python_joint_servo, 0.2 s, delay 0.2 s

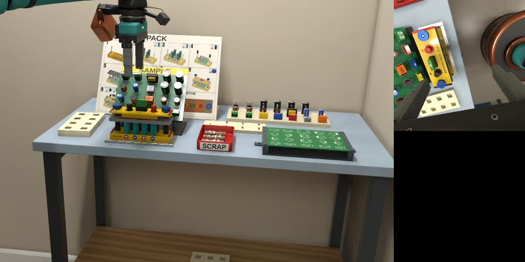R joints 30 -9 97 0 92 -118, 491 -244 1079, 0 0 -100, -100 4 0, 100. Camera -696 -525 1312, 94 9 -32, 10 -99 3
arm.servo_j([0.517, -0.165, 1.691, 0.003, 1.611, -2.052])
arm.gripper.move(0.100)

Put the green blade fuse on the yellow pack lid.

arm.servo_j([0.521, -0.172, 1.690, 0.000, 1.623, -2.055])
